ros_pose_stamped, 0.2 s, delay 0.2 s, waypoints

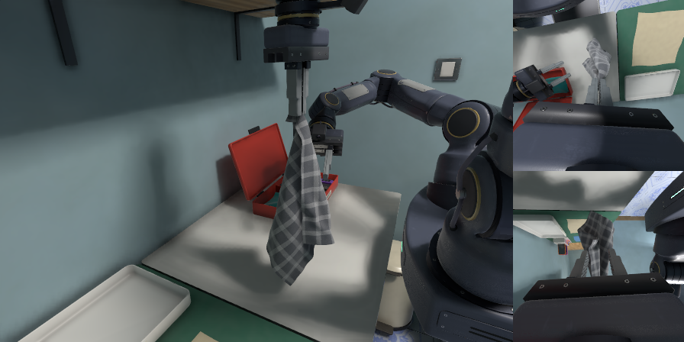R 374 52 214, -18 85 -50, -98 -21 0, 38. L 367 180 377, 0 -1 -100, 24 97 -1, 3. Base. Camera 190 631 451, 47 -81 -36, -87 -49 -4
right_pose: {position: {x: 0.3741, y: 0.0516, z: 0.2139}, orientation: {x: -0.673, y: 0.547, z: 0.386, w: 0.314}}
right_gripper: {position: 0.0377}
left_pose: {position: {x: 0.3670, y: 0.1803, z: 0.3775}, orientation: {x: -0.123, y: -0.992, z: 0.003, w: 0.000}}
left_gripper: {position: 0.0030}
base: {forward: 0.0000, left: 0.0000, turn_left: 0.000}

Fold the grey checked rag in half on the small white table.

right_pose: {position: {x: 0.3751, y: 0.0516, z: 0.2135}, orientation: {x: -0.676, y: 0.543, z: 0.388, w: 0.311}}
left_pose: {position: {x: 0.3673, y: 0.1800, z: 0.3773}, orientation: {x: -0.120, y: -0.993, z: 0.003, w: -0.001}}
left_gripper: {position: 0.0059}
base: {forward: 0.0000, left: -0.0004, turn_left: -0.001}
